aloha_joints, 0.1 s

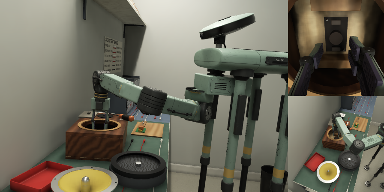R joints -48 102 80 107 75 96 35, 690 -60 113, 0 -1 -100, -99 10 -1, 46. Torso joints 611. Base. Camera 618 1108 462, -11 -98 -15, -99 10 7
[-0.837, 1.780, 1.388, 1.870, 1.317, 1.672, 0.609, 0.38, 0.611, 0.000, 0.000, 0.000]

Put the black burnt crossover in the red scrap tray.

[-0.842, 1.736, 1.447, 1.902, 1.376, 1.623, 0.599, 0.38, 0.612, 0.000, 0.000, 0.000]
